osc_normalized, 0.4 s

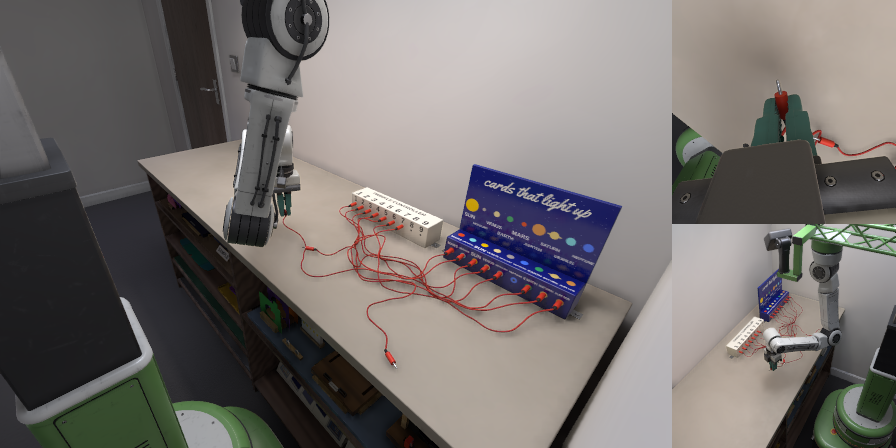R 467 275 81, 0 1 -100, 92 -39 -1, 10. Base. Camera -31 -548 576, 57 66 -50, 76 -65 0

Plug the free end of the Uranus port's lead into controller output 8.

[0.294, -0.423, -0.001, -0.005, -0.004, -0.438, 1.00, 0.000, 0.000, 0.000]
